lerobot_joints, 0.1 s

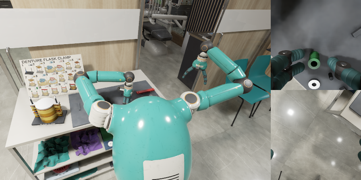R joints 131 118 -71 118 120 -114 -13, 324 -412 262, 0 0 -100, 67 74 0, 126, tips 0 -75 146, 12 74 147, -12 74 147. L joints 109 48 -72 122 -89 90 68, 381 42 38, 0 0 -100, 87 -50 0, 34, tips 0 26 146, 12 -25 147, -12 -25 147. Torso joints 387. Base. Camera -429 226 810, 76 -22 -61, -22 -97 8
{"right_j1.pos": 131.1, "right_j2.pos": 118.1, "right_j3.pos": -70.6, "right_j4.pos": 118.0, "right_j5.pos": 120.0, "right_j6.pos": -113.9, "right_j7.pos": -12.5, "right_grip.pos": 100, "right_thumb_x.pos": 0.0, "right_thumb_y.pos": -74.9, "right_thumb_z.pos": 145.6, "right_index_x.pos": 11.5, "right_index_y.pos": 73.6, "right_index_z.pos": 146.7, "right_middle_x.pos": -11.5, "right_middle_y.pos": 73.6, "right_middle_z.pos": 146.7, "left_j1.pos": 108.8, "left_j2.pos": 48.4, "left_j3.pos": -72.3, "left_j4.pos": 122.0, "left_j5.pos": -88.8, "left_j6.pos": 89.5, "left_j7.pos": 67.6, "left_grip.pos": 27, "left_thumb_x.pos": 0.0, "left_thumb_y.pos": 26.4, "left_thumb_z.pos": 145.7, "left_index_x.pos": 11.5, "left_index_y.pos": -24.7, "left_index_z.pos": 146.7, "left_middle_x.pos": -11.5, "left_middle_y.pos": -24.5, "left_middle_z.pos": 146.7, "t1.pos": 386.9, "forward.pos": 0.0, "left.pos": 0.0, "turn_left.pos": 0.0}

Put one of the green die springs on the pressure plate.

{"right_j1.pos": 131.1, "right_j2.pos": 118.1, "right_j3.pos": -70.7, "right_j4.pos": 118.0, "right_j5.pos": 120.0, "right_j6.pos": -113.9, "right_j7.pos": -12.5, "right_grip.pos": 100, "right_thumb_x.pos": 0.0, "right_thumb_y.pos": -74.9, "right_thumb_z.pos": 145.6, "right_index_x.pos": 11.5, "right_index_y.pos": 73.6, "right_index_z.pos": 146.8, "right_middle_x.pos": -11.5, "right_middle_y.pos": 73.6, "right_middle_z.pos": 146.8, "left_j1.pos": 108.4, "left_j2.pos": 48.3, "left_j3.pos": -72.6, "left_j4.pos": 122.0, "left_j5.pos": -89.4, "left_j6.pos": 89.2, "left_j7.pos": 67.6, "left_grip.pos": 27, "left_thumb_x.pos": 0.0, "left_thumb_y.pos": 26.6, "left_thumb_z.pos": 145.6, "left_index_x.pos": 11.5, "left_index_y.pos": -25.0, "left_index_z.pos": 146.7, "left_middle_x.pos": -11.5, "left_middle_y.pos": -24.9, "left_middle_z.pos": 146.8, "t1.pos": 387.0, "forward.pos": 0.0, "left.pos": -0.1, "turn_left.pos": 0.0}
